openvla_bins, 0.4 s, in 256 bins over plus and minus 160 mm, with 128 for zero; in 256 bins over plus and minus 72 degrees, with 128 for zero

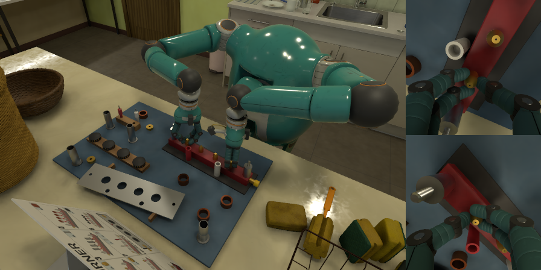R -58 17 895, -8 75 65, 96 -12 26, 2, tips 0 -11 144, 12 4 143, -12 13 146. L 93 88 826, -3 81 59, 20 -57 80, 3, tips 0 11 144, 12 -13 146, -12 -5 144. Base. Camera 683, 2 -74 -67

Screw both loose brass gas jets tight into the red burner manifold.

128 128 128 128 129 128 18 128 106 139 128 137 131 128 147 136 128 128 128 128 129 128 19 128 148 137 128 109 135 128 116 133 128 128 128
